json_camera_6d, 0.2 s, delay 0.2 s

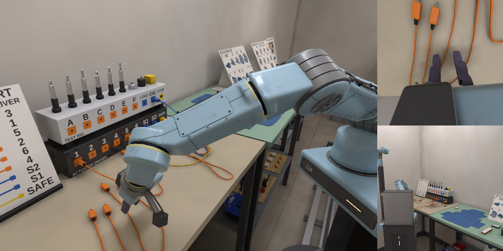R -144 192 568, -36 75 56, 53 -33 78, 24. Base. Camera 1325, 1 -91 -41
{"arm": {"position": [-0.144, 0.192, 0.568], "rotation": [-0.767, -0.579, 0.276, 0.530, -0.330, 0.781], "gripper": 0.024}, "base": [0.000, 0.000, 0.000]}

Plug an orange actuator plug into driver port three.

{"arm": {"position": [-0.204, 0.148, 0.634], "rotation": [-0.764, -0.638, 0.096, 0.406, -0.361, 0.840], "gripper": 0.024}, "base": [0.000, 0.000, -0.001]}
